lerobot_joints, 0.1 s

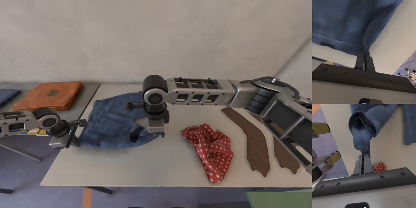R joints 75 16 -86 110 77 -95 0, 336 3 965, 0 0 -100, 100 7 0, 4. L joints 87 75 -123 107 77 -56 -46, 345 384 835, 0 0 -100, -99 -15 0, 5. Torso joints 470. Base. Head 0 46. Camera 121 0 1344, 70 0 -72, 0 -100 0
{"right_j1.pos": 75.5, "right_j2.pos": 15.8, "right_j3.pos": -85.6, "right_j4.pos": 110.3, "right_j5.pos": 76.9, "right_j6.pos": -95.3, "right_j7.pos": -0.4, "right_grip.pos": 4, "left_j1.pos": 86.6, "left_j2.pos": 75.3, "left_j3.pos": -122.6, "left_j4.pos": 106.7, "left_j5.pos": 77.0, "left_j6.pos": -56.1, "left_j7.pos": -45.9, "left_grip.pos": 4, "t1.pos": 470.1, "forward.pos": 0.0, "left.pos": 0.0, "turn_left.pos": 0.0, "pan.pos": 0.1, "tilt.pos": 45.9}

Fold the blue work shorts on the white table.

{"right_j1.pos": 74.7, "right_j2.pos": 15.7, "right_j3.pos": -84.8, "right_j4.pos": 111.6, "right_j5.pos": 76.6, "right_j6.pos": -96.5, "right_j7.pos": 9.8, "right_grip.pos": 1, "left_j1.pos": 86.5, "left_j2.pos": 75.6, "left_j3.pos": -122.6, "left_j4.pos": 106.9, "left_j5.pos": 76.9, "left_j6.pos": -56.1, "left_j7.pos": -45.9, "left_grip.pos": 2, "t1.pos": 470.1, "forward.pos": 0.0, "left.pos": 0.1, "turn_left.pos": 0.0, "pan.pos": 0.0, "tilt.pos": 45.9}
